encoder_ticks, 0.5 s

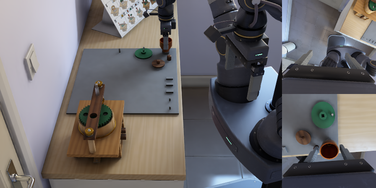R joints 74 25 4 97 -13 39 -45, 190 -612 68, 0 0 -100, -29 -96 0, 72. L joints -23 -11 7 88 -17 112 24, 267 219 493, 0 0 -100, 0 -100 0, 110. Torso joints 585. Base. Camera 653 864 1070, -17 -74 -65, -97 25 -4
2893,2338,2090,3154,1902,2494,1532,72,1792,1927,2128,3046,1850,3323,2322,110,585,0,0,2048

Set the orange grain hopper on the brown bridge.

2893,2337,2090,3153,1902,2497,1531,54,1792,1927,2128,3046,1850,3323,2321,110,585,0,0,2048
